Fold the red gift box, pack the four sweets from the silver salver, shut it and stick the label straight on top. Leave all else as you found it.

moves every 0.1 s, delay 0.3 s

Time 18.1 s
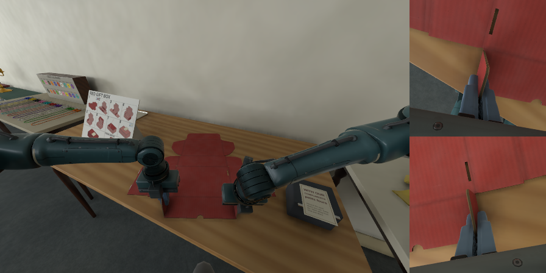C532 R530608322500593537600500501002e599528302 L471609321500600500600500500004e400538299

hold
hold
hold
hold
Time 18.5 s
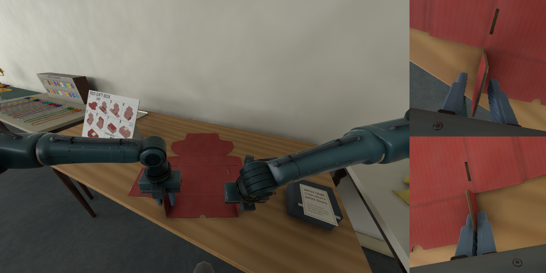C532 R530608323500593537600500501002e600528301 L471609321500600500600500501031e401538299

R501499500496500500500 L501499502502500500500
R501498501492500500500 L502497504504500500500
R501497503488500500500 L502495506506500500500
R500496504485500500500 L500495508507500500500
R500496506482500500500 L499495511508500500500
R500496507480500500500 L499495512510500501500
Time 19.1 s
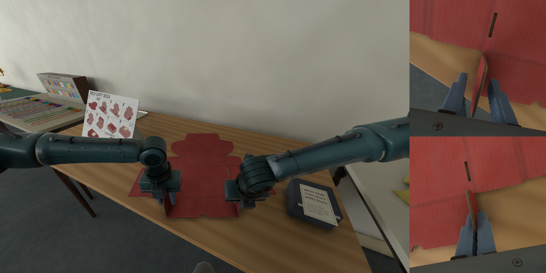C532 R530608323500595532600500501002e600527301 L472608322500600503600500501031e401537300

R500496507478501500500 L500495513511500501500
R500497507477500499500 L500496514511500500500
R500498507478500499500 L500497515510500500500
R499498507479500500500 L500497514510500500500
